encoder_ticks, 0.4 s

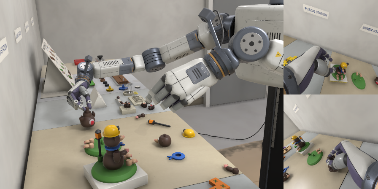R joints 42 54 -29 53 122 -68 -12, 621 -415 87, -5 85 -53, 100 6 0, 1, tips 16 35 124, 16 58 126, 7 45 64, -10 43 57, -22 41 52. L joints 69 39 -56 97 60 -55 80, 669 73 258, 14 -75 -64, -98 -18 0, 11, tips 15 -28 125, 15 -66 125, 6 -44 74, -10 -40 66, -22 -39 59. Torso joints 623. Base. Camera 1062 562 470, -56 -77 -31, -80 60 -4
2523,2658,1722,2645,3433,1270,1910,1,16,35,124,16,58,126,7,45,64,-10,43,57,-22,41,52,2838,2493,1414,3149,2731,1425,2960,11,15,-28,125,15,-66,125,6,-44,74,-10,-40,66,-22,-39,59,623,0,0,2048

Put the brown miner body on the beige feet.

2532,2671,1719,2664,3434,1270,1931,0,18,47,120,18,47,122,6,45,63,-10,43,56,-22,41,51,2838,2493,1414,3149,2731,1425,2960,11,15,-29,125,15,-65,125,6,-43,74,-10,-40,66,-21,-39,59,623,0,0,2048
